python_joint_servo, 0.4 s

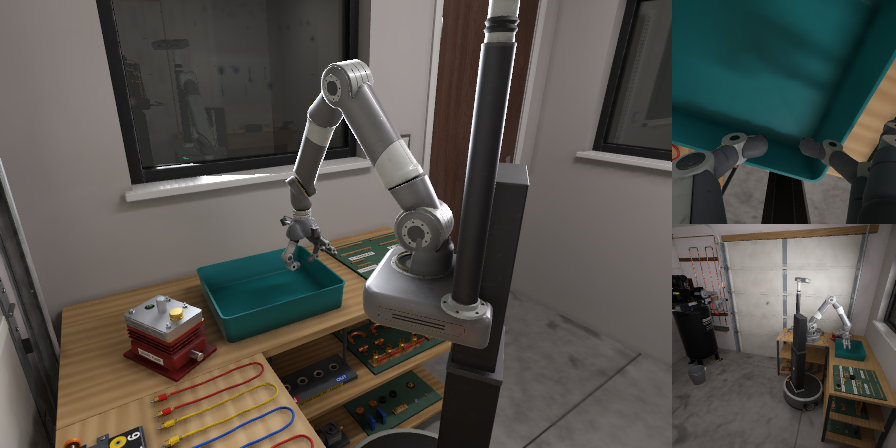R joints 6 29 -18 120 7 38 64, 486 -164 153, 0 1 -100, -34 -94 -1, 38, tips 0 -32 158, 30 125 157, 0 29 160, -30 124 157. Torso joints 834. Base. Camera -89 884 753, 37 -86 -35, -92 -40 0
arm.servo_j([0.099, 0.505, -0.313, 2.101, 0.116, 0.670, 1.125])
arm.gripper.move(0.038)
arm.move_thumb(0.000, -0.032, 0.158)
arm.move_index(0.030, 0.125, 0.157)
arm.move_middle(0.000, 0.029, 0.160)
arm.move_ring(-0.030, 0.124, 0.157)
torso.move(0.834)
base.move(0.000, 0.000, 0.000)

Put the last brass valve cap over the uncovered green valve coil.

arm.servo_j([0.346, 0.513, -0.281, 2.115, 0.099, 0.632, 0.908])
arm.move_index(0.030, 0.124, 0.157)
arm.move_middle(0.000, 0.030, 0.160)
arm.move_ring(-0.030, 0.124, 0.158)
torso.move(0.835)
